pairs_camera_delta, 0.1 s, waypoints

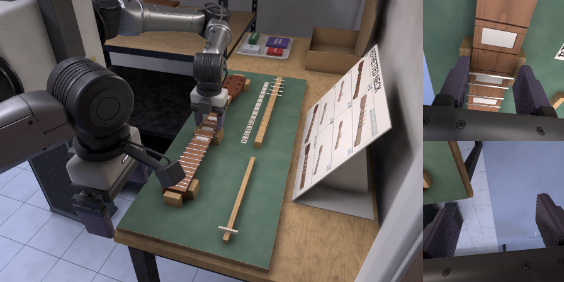R -135 85 481, 1 78 62, -29 60 -75, 94. L -5 -57 971, 1 78 62, 95 18 -25, 54. Base. Camera 638, -1 -78 -62

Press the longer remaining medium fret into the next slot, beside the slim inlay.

R: position x=+1 y=+0 z=+1 rotation rx=+0.1 ry=+0.0 rz=+0.0 | L: position x=-2 y=+3 z=+1 rotation rx=+0.2 ry=+0.0 rz=+0.1 grip=-11 | base forward=+0 left=+0 turn_left=+0.0
